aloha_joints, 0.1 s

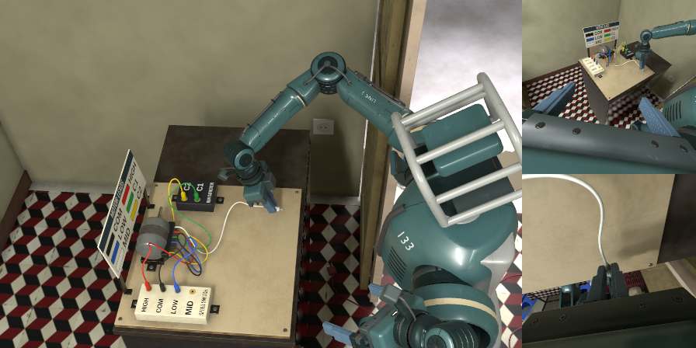R joints 106 42 -121 93 116 -84 -137, 422 -236 48, -35 0 -94, -2 -100 0, 10. L joints 38 75 47 143 -52 95 27, 224 239 373, 67 -53 -52, -67 -74 -11, 110. Torso joints 447. Base. Camera 278 816 1398, 10 -65 -75, -99 -10 -5
[0.665, 1.307, 0.815, 2.501, -0.912, 1.658, 0.470, 1.00, 1.851, 0.736, -2.120, 1.627, 2.028, -1.467, -2.386, 0.09, 0.447, 0.000, 0.000, 0.000]

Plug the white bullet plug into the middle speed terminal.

[0.664, 1.302, 0.817, 2.503, -0.913, 1.662, 0.471, 1.00, 1.912, 0.749, -2.078, 1.728, 1.947, -1.395, -2.307, 0.00, 0.448, 0.000, 0.000, 0.000]
